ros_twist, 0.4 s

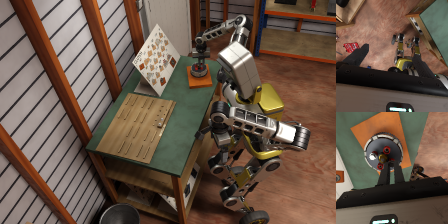R 83 -578 130, 0 0 -100, -95 31 0, 11. L 283 287 466, 0 0 -100, 0 -100 0, 110. Base. Camera 550 981 1527, -9 -66 -75, -97 24 -10

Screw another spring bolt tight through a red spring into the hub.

right_twist: {linear: {x: -0.002, y: -0.001, z: -0.001}, angular: {x: 0.00, y: 0.00, z: -2.22}}
right_gripper: {position: 0.007}
left_twist: {linear: {x: 0.000, y: 0.000, z: 0.000}, angular: {x: 0.00, y: 0.00, z: 0.00}}
left_gripper: {position: 0.110}
cmd_vel: {linear: {x: 0.000, y: 0.000}, angular: {z: 0.000}}
